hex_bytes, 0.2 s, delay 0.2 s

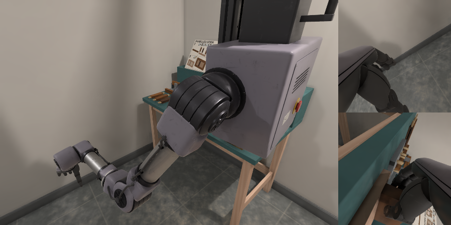R 142 626 1167, 77 33 54, -57 0 82, 32, tips 15 23 124, 23 70 126, 5 69 126, -13 70 121, -33 69 109. L -475 640 579, 0 100 0, 70 0 -72, 96, tips 15 12 123, 26 -105 124, 5 -106 125, -16 -106 122, -40 -102 103. Base. Camera 669, -2 47 88, 100 4 0

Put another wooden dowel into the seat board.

8008008008008008008C08008008008008008008008008008057ED800800800800800800800800800800000800800800800800800800800800800800800800800800800800800
